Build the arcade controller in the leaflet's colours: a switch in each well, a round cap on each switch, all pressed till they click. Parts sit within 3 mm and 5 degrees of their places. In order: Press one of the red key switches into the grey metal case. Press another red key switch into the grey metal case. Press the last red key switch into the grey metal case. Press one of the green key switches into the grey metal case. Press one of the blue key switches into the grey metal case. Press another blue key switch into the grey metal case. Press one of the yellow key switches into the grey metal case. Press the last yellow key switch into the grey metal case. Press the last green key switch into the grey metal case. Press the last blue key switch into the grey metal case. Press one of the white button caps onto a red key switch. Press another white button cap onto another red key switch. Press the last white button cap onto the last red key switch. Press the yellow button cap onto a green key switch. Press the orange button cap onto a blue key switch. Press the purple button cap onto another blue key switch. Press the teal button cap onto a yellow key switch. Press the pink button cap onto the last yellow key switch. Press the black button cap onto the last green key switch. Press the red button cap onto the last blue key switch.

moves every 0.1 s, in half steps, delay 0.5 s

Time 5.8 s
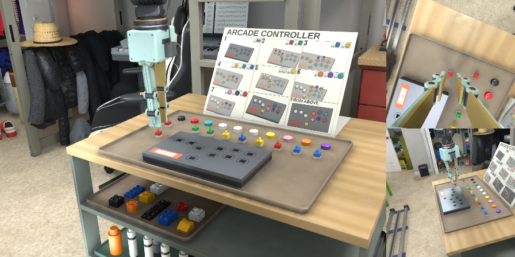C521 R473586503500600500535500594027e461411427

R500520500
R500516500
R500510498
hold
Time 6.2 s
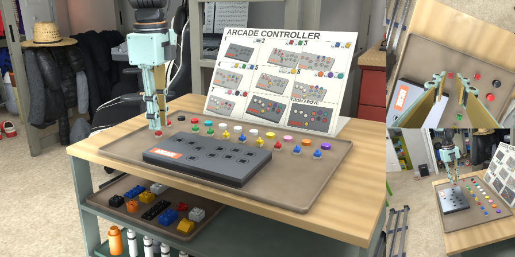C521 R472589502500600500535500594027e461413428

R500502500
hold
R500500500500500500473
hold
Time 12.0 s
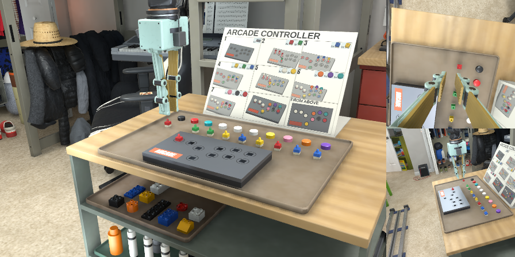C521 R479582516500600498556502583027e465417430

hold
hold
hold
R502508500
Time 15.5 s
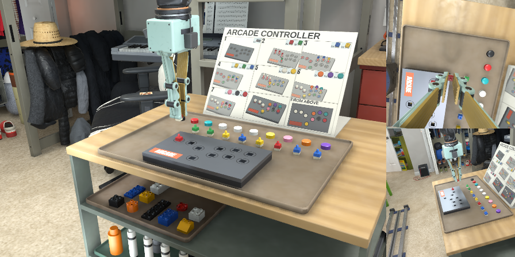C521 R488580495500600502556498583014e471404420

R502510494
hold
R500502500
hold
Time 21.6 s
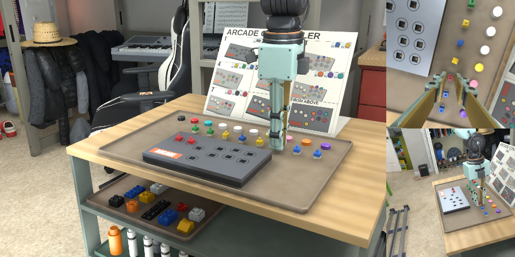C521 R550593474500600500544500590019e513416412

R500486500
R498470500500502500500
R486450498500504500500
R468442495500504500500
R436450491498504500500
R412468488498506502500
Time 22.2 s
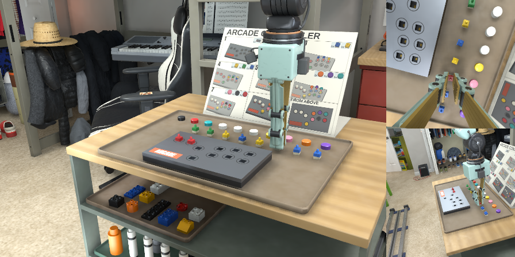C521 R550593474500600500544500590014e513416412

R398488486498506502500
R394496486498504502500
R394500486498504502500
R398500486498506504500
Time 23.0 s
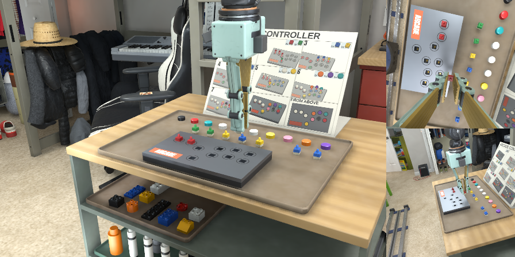C521 R523580471502600501550498586014e496399408

R480514498
R492512498500502502500
hold
hold
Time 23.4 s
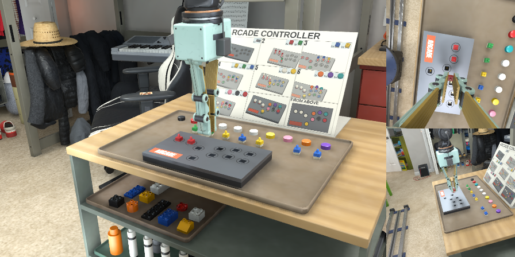C521 R504580468501600500554499584014e484395410

hold
R500500502
hold
hold
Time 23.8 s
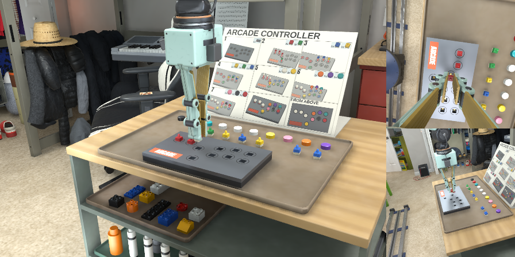C521 R500583468500600500556500583014e481396412

R500508500
R500518500
R500522500
R500518500
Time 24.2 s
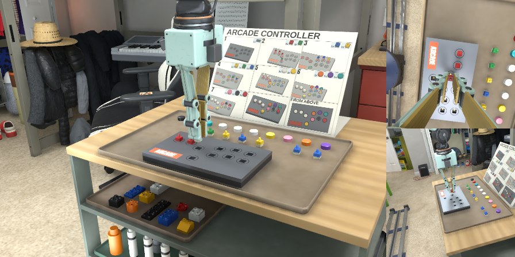C521 R500583468500600500556500583014e481396412

R500516500
R500516500
R500514500
R500514500
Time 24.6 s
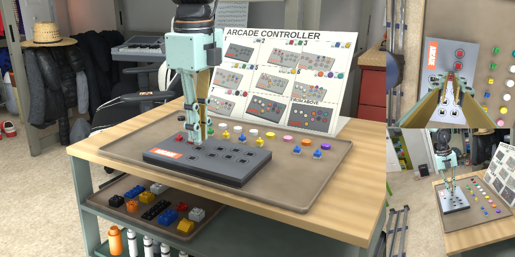C521 R500585468500600500556500583014e482398413

R500514500
R500514500
R500516500
hold
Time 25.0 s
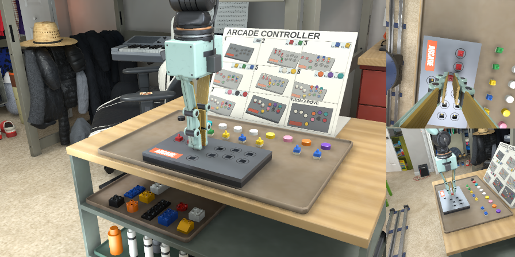C521 R500589468500600500556500583014e482400415

hold
R500508500
R500502500500500500510
R500500500500498502508
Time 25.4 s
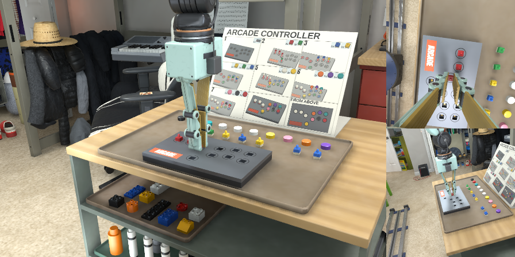C521 R500590468500600500556500583014e482401415

hold
R500500500500500500500
R500496500
R500488500
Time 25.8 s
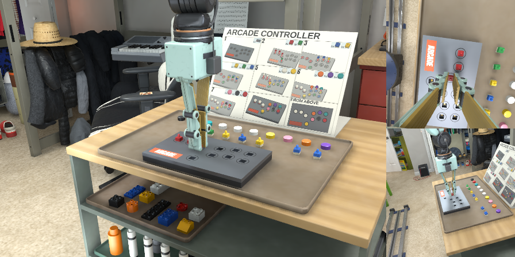C521 R500590468500600500556500583014e482401415

R500476502
R504466518
R509464538500500500505
R515476562500496500500
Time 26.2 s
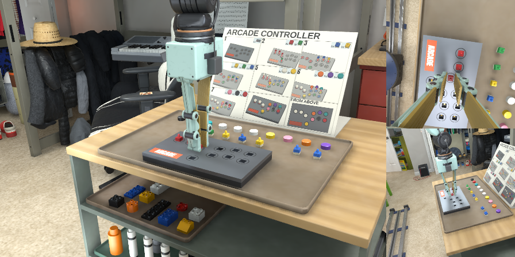C521 R500590468500600500555500583022e483401415

R520490582500494500500
R522500590500492500500
R520502590502492500500
R518506580502492498500
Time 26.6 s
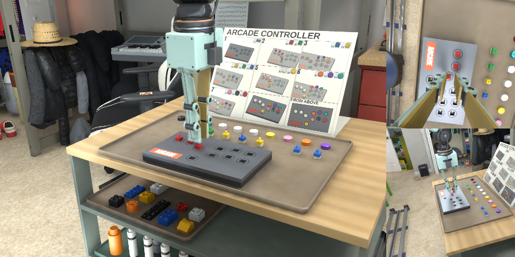C521 R501584471500600500555500583022e482398413

R517514566504492498500
R511520546504492500500
R507522528504494500500
R502520512504496498500
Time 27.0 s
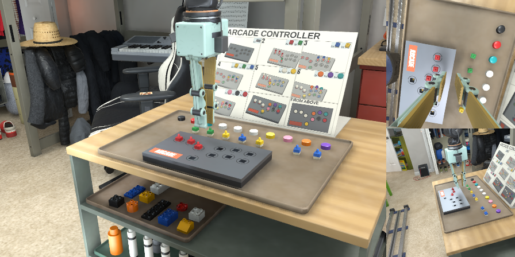C521 R505581488499600499551501586027e482404417

R500512502
R500504500
hold
hold
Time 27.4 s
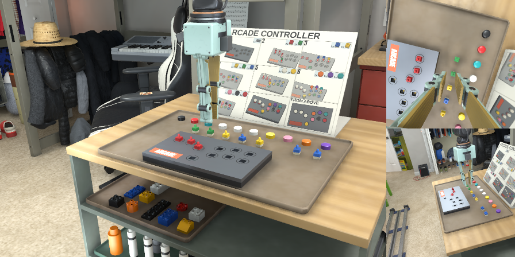C521 R508584501499600498546502589027e484414424

hold
R500510500
R500518500
R500524500
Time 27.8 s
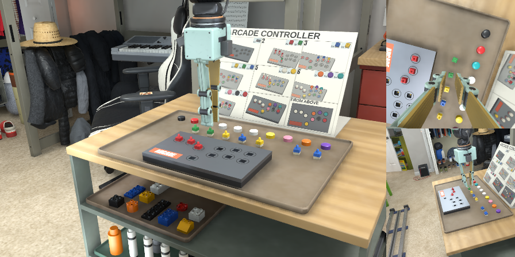C521 R509586502500600499545500589027e484416425

R500524500
R500520502
R500516502
R500508500
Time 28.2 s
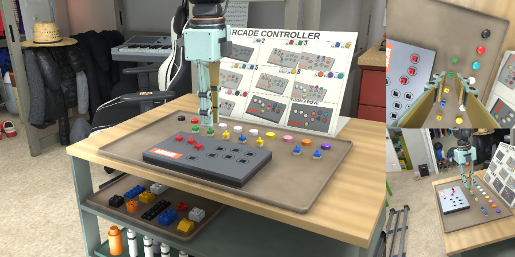C521 R508588502500600500545500589027e484416425

R500506500
hold
hold
R500500498500500500473
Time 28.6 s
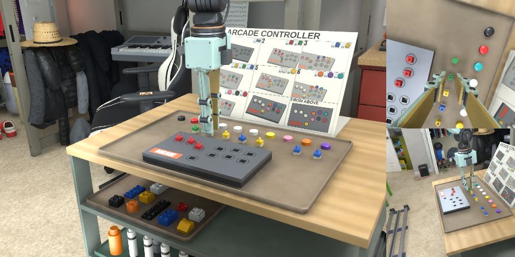C521 R509592502500600500545500589027e484420427

hold
R500500500
hold
hold
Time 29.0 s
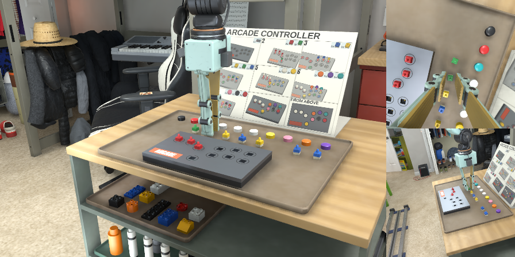C521 R509593502500600500545500589027e485421427

hold
hold
hold
R500486500
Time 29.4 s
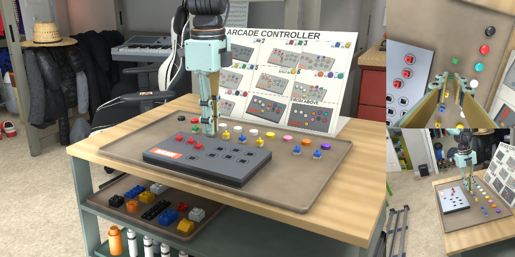C521 R509593502500600500545500589014e485421427

R498470498
R496450486500502500500
R493442470500504500500
R485450440498504502500
R480468416498506502500
R478486404498506502500
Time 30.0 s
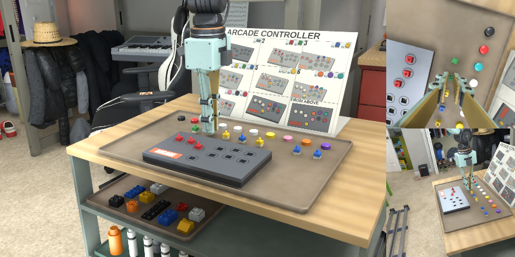C521 R508591502500600500545500589014e484420427

R476494399496506500500
R476500399494506502500
R476500401494506502500
R480502412494506502500
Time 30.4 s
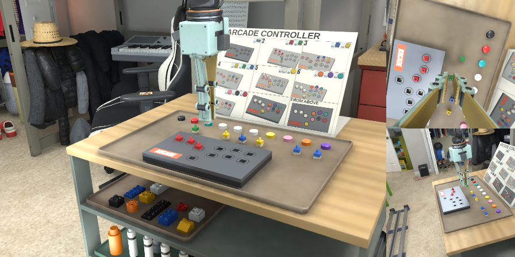C521 R506581492500600502547498588014e483408420

R484506426494506502500
R487510444
R491514462496504502500
R496514480
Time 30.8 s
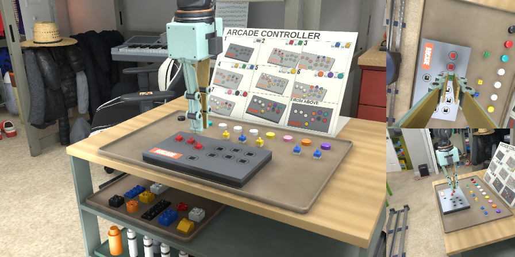C521 R500579471501600502552498586014e481395411

R498512492
hold
hold
hold
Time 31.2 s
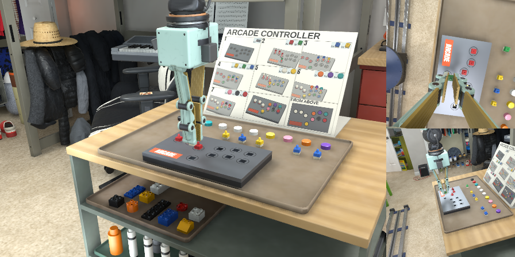C521 R497581456500600501555499584014e480390407

hold
R500510500
R502518500
R502522502
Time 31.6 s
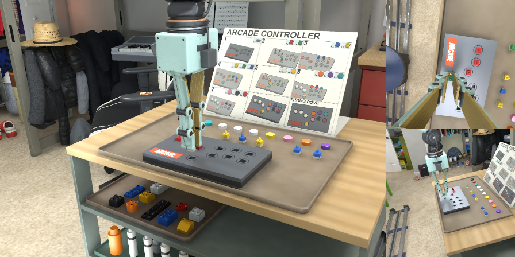C521 R496583454500600500556501583014e481391408

R500518502
R500516500502500498500
R500514500
R500514500
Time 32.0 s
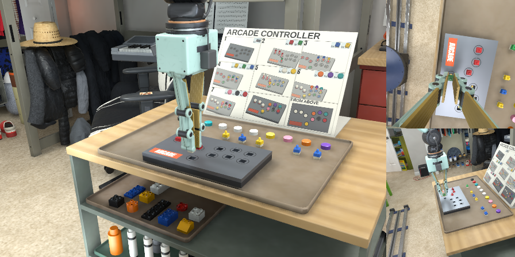C521 R496584454499600500556501583014e481391408

R500516500
R500512500
R500516500
hold
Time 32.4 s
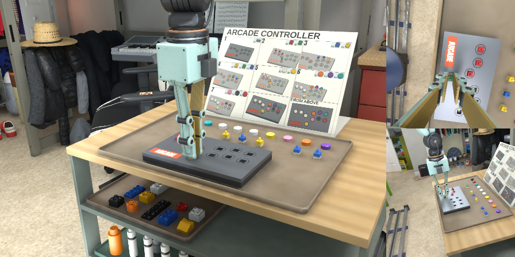C521 R496588454500600500555500583014e482395411

hold
R500508500
R500502500500500500510
R500500500500500500508
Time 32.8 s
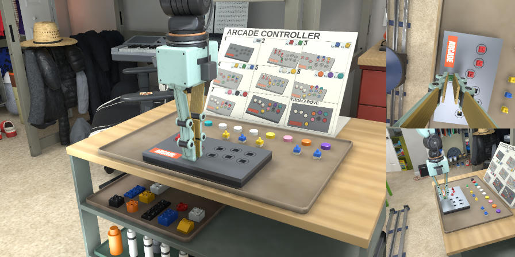C521 R496590454500600500556500583014e482396412

hold
hold
R500498500
R500488500
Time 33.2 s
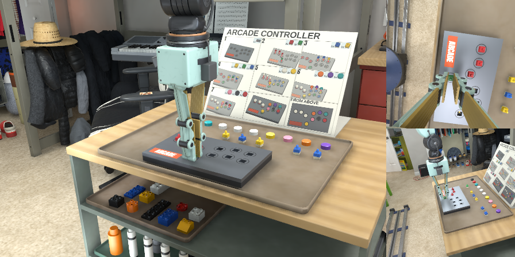C521 R496590454500600500556500583014e482396411

R502474502
R514464514
R529464531498500500505
R547476551498502500500
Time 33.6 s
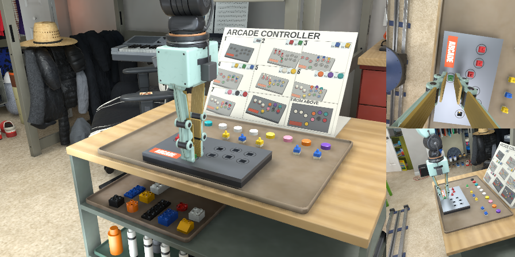C521 R496590454500600500556500583022e482396411

R561490565500506500500
R566500571500508500500
R567502569500506500500
R567502569502506498500
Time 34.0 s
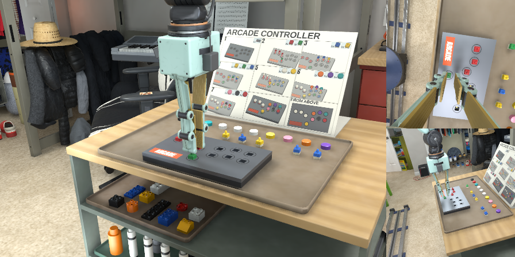C521 R498584456500600501556500583022e482393409

R567502567504508498500
R559506561504506498500
R549512551502506496500
R533518537504506496500
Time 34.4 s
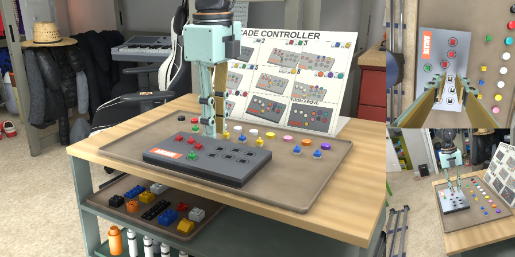C521 R511581470499600499559502581027e488397410

R520522522504504496500
R510520510
R502514504504502498500
R500506500
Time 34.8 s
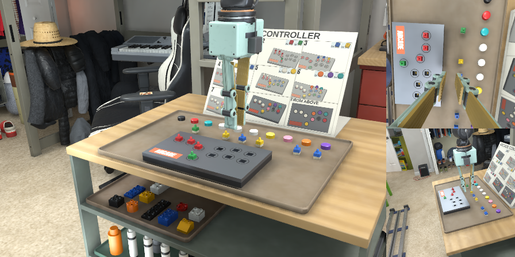C521 R525582484498600498563502578027e495406414

hold
hold
hold
R500508500
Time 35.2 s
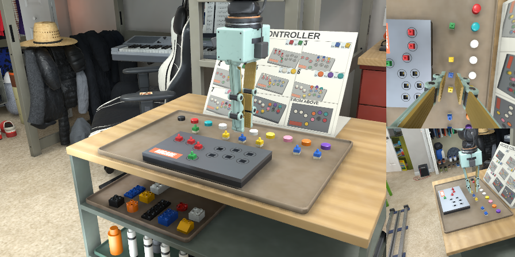C521 R529586488500600499565501576027e498413417

R500516500
R500524500
R500524500
R502520500
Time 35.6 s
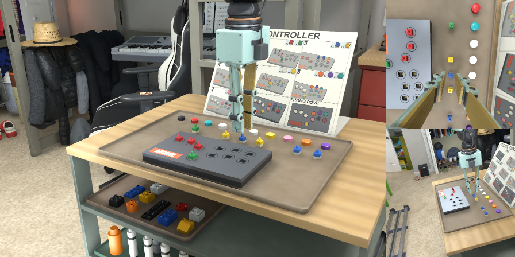C521 R529586488500600500565500576027e498412417

R500516500
R500510500
hold
R500500500
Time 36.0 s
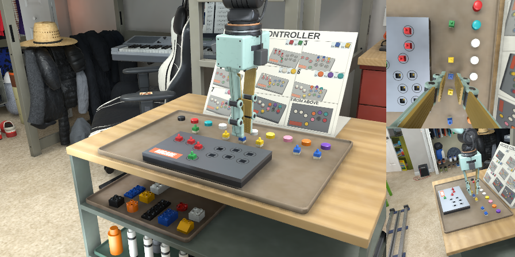C521 R529590488500600500565500576027e498415418

R500500500500500500473
hold
hold
hold
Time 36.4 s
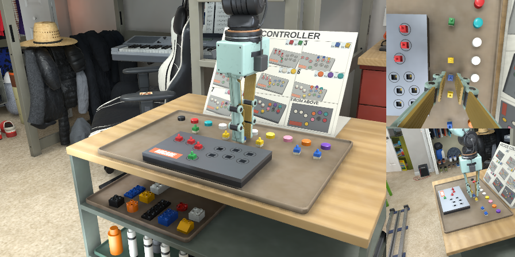C521 R529593488500600500565500576027e499417420

hold
hold
hold
hold
R500486500
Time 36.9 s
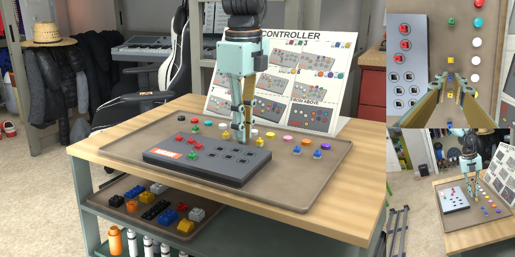C521 R529593488500600500565500576014e499417420

R498470498
R490450488500496500500
R481442474498492500500
R463450447498492500500
R449468429498492502500
R448488427496492502500
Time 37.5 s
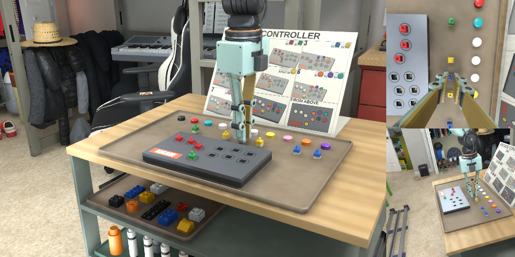C521 R529592488500600500565500576014e499416419

R455500435496492502500
R467512451494494502500
R477514465496496502500
R486514484496496502500
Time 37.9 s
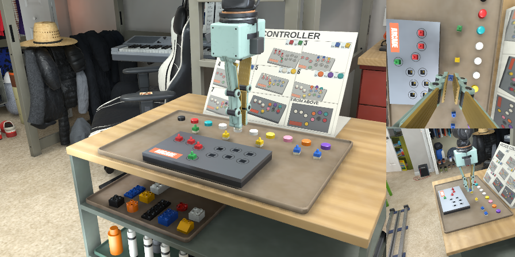C521 R525581482501600501562499579014e495404413

R496510494
R500506498
R500502500
hold
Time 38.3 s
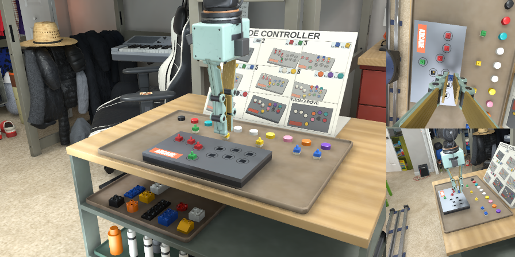C521 R515580468501600501557498582014e490396409

hold
R500508500
R500518502
R500522502
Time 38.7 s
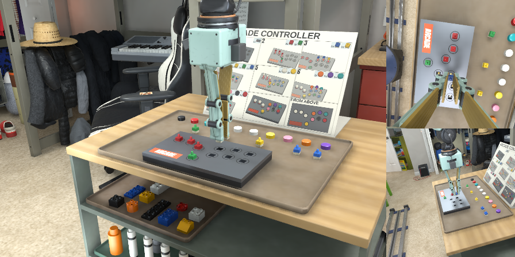C521 R513583466500600499556500583014e490397410

R500518500
R500516498502500500500
R500516498
R500514500
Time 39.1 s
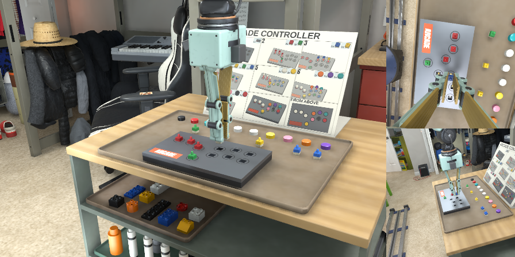C521 R513584466500600500556500583014e490398410

R500514502
R500514500
R500516500
R500516502
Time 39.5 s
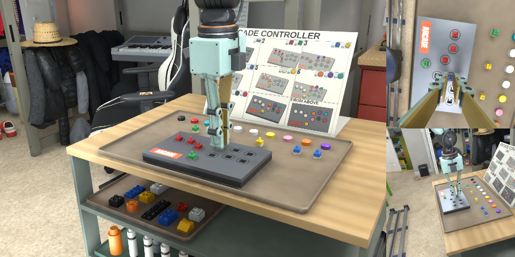C521 R513588466500600500556500583014e491401412

hold
hold
R500508500
R500502500500500500510
